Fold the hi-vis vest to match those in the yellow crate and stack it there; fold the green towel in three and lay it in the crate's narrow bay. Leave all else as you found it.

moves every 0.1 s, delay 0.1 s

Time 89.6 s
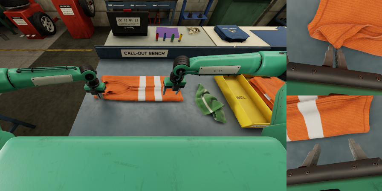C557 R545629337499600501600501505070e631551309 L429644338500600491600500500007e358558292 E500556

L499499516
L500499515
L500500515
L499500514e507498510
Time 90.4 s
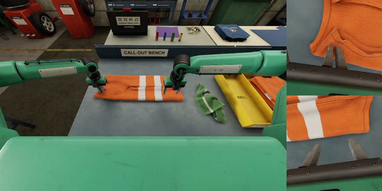C557 R545628337499600501600501505070e631550309 L428643351500600491600500500007e362556298 E500556

hold
hold
L501499499
hold
hold
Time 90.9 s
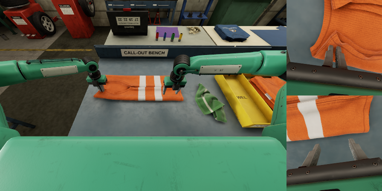C557 R545628337499600501600501505070e631550309 L427644353500600491600500500007e363557299 E500556

L500503499502500500500
L500506498503500500500
L500505492
L500502487502500500500
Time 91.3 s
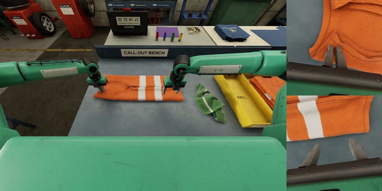C557 R545628337499600501600501505070e631550309 L427645353500600494600500500007e363557299 E500556

L500500484
L501497483
L502489488502500500500
L502480493504500500540
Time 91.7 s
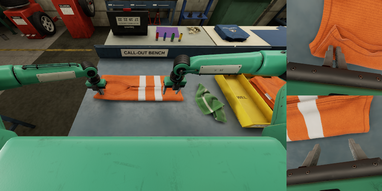C557 R545628337499600501600501505070e631550309 L428645347500600496600500500007e360558295 E500556

L503476495503500500540e495490494
L504477495502500500531e497489496
L505479495
L506481495
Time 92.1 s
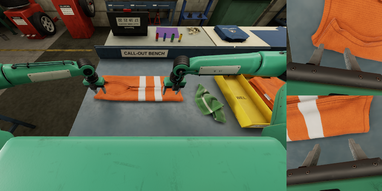C557 R545629337499600501600501505070e631551309 L429637345500600500600500500050e358555292 E500556

L507481495
L507481493
L508481493
L509481493
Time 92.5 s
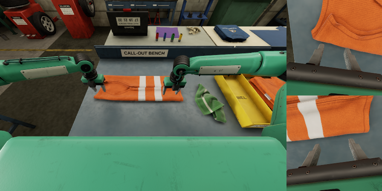C557 R545629337499600501600501505070e631551309 L431629342500600500600500500050e357552291 E500556

L511482493
L511482493
L512482493e503491504
L513483492e504489505
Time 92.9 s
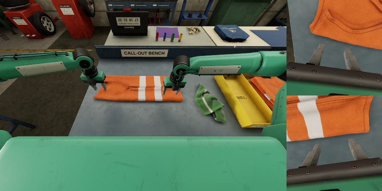C557 R545629337499600501600501505070e631551309 L436621340500600500600500500050e358550292 E500556

L514483492
L514484492
L514486492
L513487492
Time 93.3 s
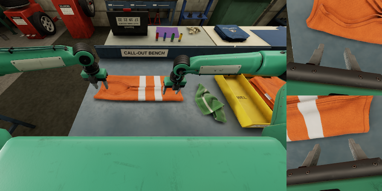C557 R545628337499600501600501505070e631551309 L441615337500600500600500500050e360545294 E500556

L510489494
L508492495
hold
hold
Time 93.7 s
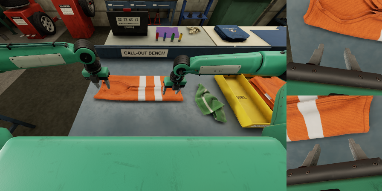C557 R545628337499600501600501505070e631551309 L445611335500600500600500499050e362543296 E500556

hold
E507499
E528495
E560489
E595483
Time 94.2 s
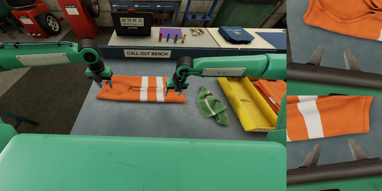C556 R551628334499600501600501500070e635551301 L451611338500600500600500494050e366543304 E503555

E623478
E641475
E646474
E637476
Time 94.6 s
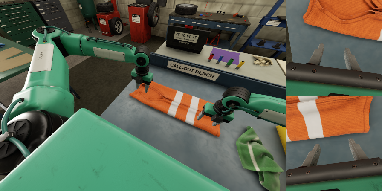C551 R595630296500600501587501451070e653553227 L509613348500600500584500446050e418545360 E532550

E616479
E583485
hold
hold
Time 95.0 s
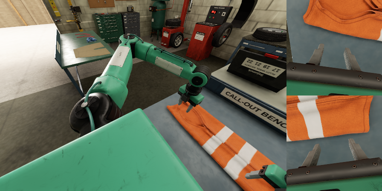C546 R615632246500600501555501417070e635554157 L562615330500600500551500414050e487547382 E559545

hold
hold
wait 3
E496501
E477504
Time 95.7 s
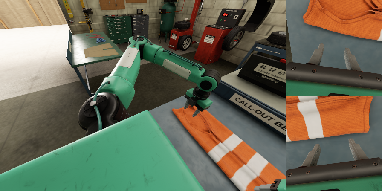C546 R616632241500600501552501414070e632555151 L567615327500600500547500412050e494547383 E562545

E447510
E412516
E382521
E362524
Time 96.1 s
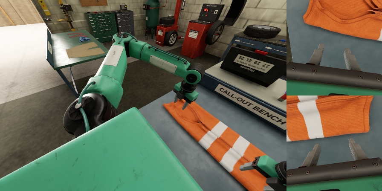C548 R612631260500600501566501425070e643554176 L549614338500600500562500421050e467546379 E552547

E354526
E361525
E380521
E411516
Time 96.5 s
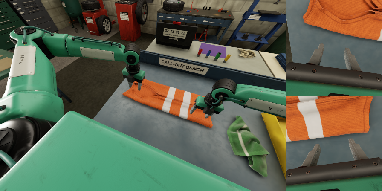C554 R576629318500600501597501474070e649552264 L480612346500600500595500469050e389544336 E518553

E447509
hold
hold
hold
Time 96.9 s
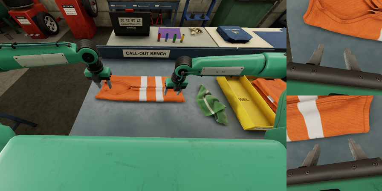C557 R546628337499600501600501504070e632551307 L446611335500600500600500499050e363543298 E501556

hold
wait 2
B500501500
B498506500
B496514500
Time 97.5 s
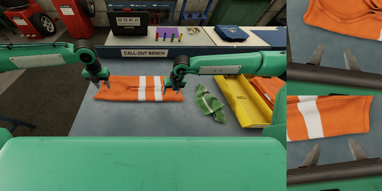C557 R545628337499600501600501505070e631551309 L445611335500600500600500500050e362543296 E500556

B493524500
B491534500
B488542500
B486550499
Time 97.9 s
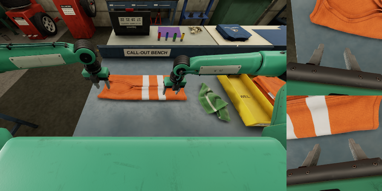C557 R545628337499600501600501505070e630551309 L445611335499600500600501500050e361543296 E500556

B485556499
B483562499
B482564500
B481567500
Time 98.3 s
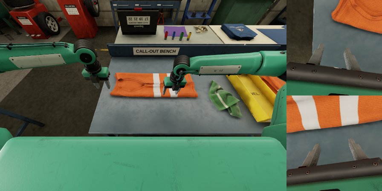C557 R545628337499600501600501505070e631551309 L445611335500600500600500500050e361543296 E500556

B481568500
B481568500
B482565500
L501499499 B483561500
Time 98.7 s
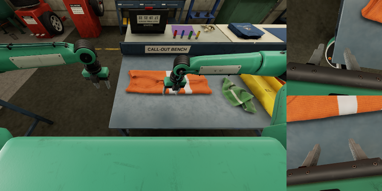C557 R545628337499600501600501505070e631551309 L445611335500600500600500500050e362543297 E500556

B485556499
B487550499
B488543500
B490534500
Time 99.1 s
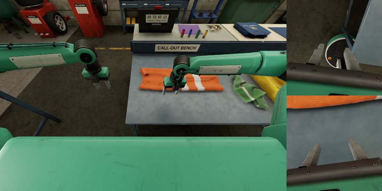C557 R545628337499600501600500505070e631551309 L445611335500600500600500500050e362543297 E500556

B493525500
B496516500
B498506500
B500503496
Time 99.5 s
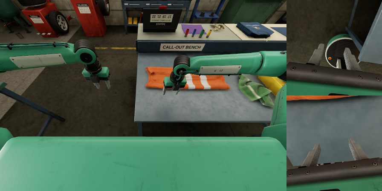C557 R546628337500600501600500505070e632551309 L446611335500600500600500500050e363543297 E500556

B501506490
B500511482
B500516476
B500520469
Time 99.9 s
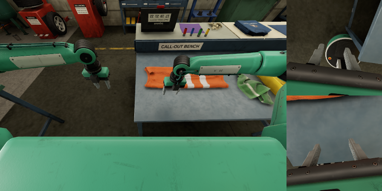C557 R545628337499600500600501505070e630551309 L445611335500600500600500500050e361543296 E500556

B501525462
B501528456
B502532451
B502536444
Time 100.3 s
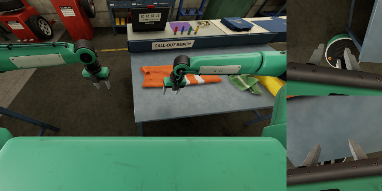C557 R545628337499600501600501505070e631551309 L445611335500600500600500500050e362543297 E500556

B502539439
B502542434
B503545431
B503548426
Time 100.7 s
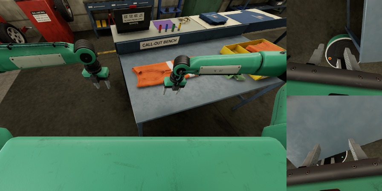C557 R545628337499600501600501505070e631551309 L445611335500600500600500500050e362543297 E500556

B504550422
B504552419
B504553416
B504554416
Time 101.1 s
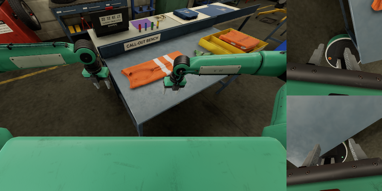C557 R545628337499600501600501505070e631551309 L445611335500600500600500500050e362543297 E500556

B504556413
B504556413
B505556413
B505555414
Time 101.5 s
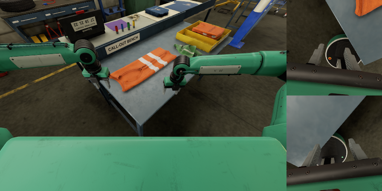C557 R545628337499600501600501505070e631551309 L445611335500600500600500500050e362543297 E500556

B504554415
B504554416
B504552419
B504550421
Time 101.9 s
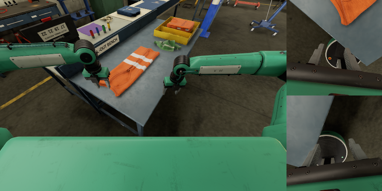C557 R545628337499600501600501505070e631551309 L445611335500600500600500500050e362543297 E500556

B503549424
B503547428
B503544432
B503541436
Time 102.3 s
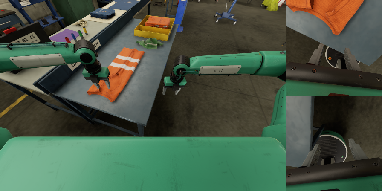C557 R545628337499600501600501505070e631551309 L445611335500600500600500500050e362543297 E500556

B502537441
B501533448
B501530453
B501526459
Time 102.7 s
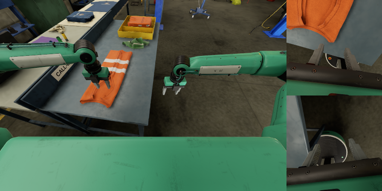C557 R545628337499600501600501505070e631551309 L445611335500600500600500500050e362543296 E500556

B501522465
B500518472
B500514479
B500509486
